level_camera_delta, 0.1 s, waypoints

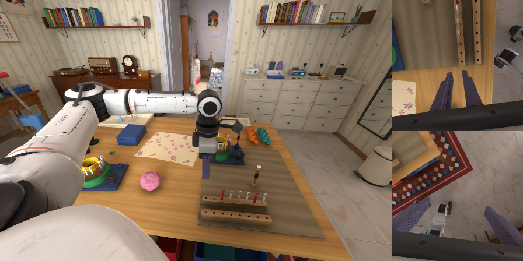R 434 189 -16, 0 100 0, 70 0 -72, 128. L 33 413 391, 0 100 0, -4 0 -100, 22. Base. Head 46 32. Camera 572, 0 52 85, 100 0 0

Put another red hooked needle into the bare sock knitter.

R500500501500500500500 L533505489500504500500 B500500500 E499500
